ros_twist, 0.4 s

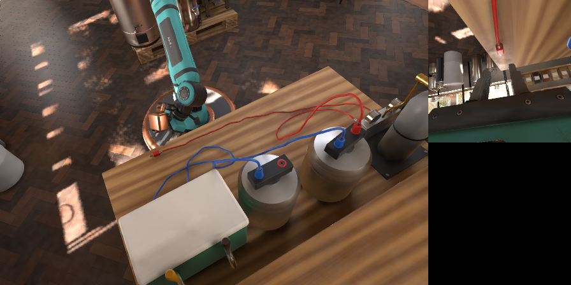R 373 -238 79, -5 -72 -69, 100 -7 0, 35. Camera 1039 -292 893, -53 22 -82, 50 86 -10

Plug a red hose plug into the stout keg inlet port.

twist: {linear: {x: 0.007, y: -0.061, z: -0.091}, angular: {x: 0.00, y: 0.00, z: -0.07}}
gripper: {position: 0.034}
